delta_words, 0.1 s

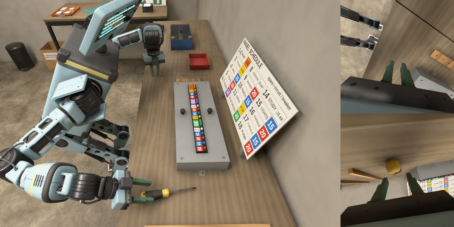R -91 656 314, 83 53 16, -19 0 98, 50. L -100 592 971, -1 100 1, 96 0 29, 20. Base. Camera 1565, -2 68 73, 100 2 0

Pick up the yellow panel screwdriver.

R right 8 down 24 away 2 tipaway 0 L right 0 B500500500
